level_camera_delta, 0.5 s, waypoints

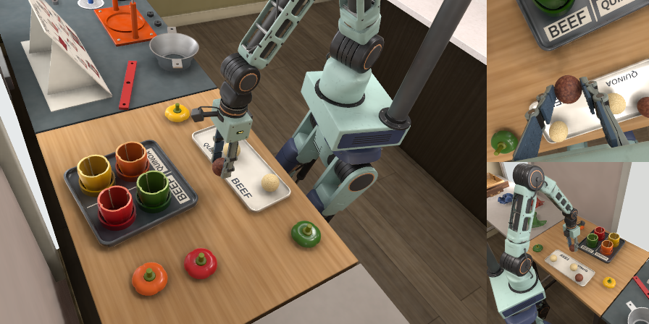R 40 775 711, -5 100 -3, -46 0 89, 47. Base. Camera 872, 9 73 68, 99 -12 0

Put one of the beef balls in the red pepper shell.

R336445418500495501497 B500500500
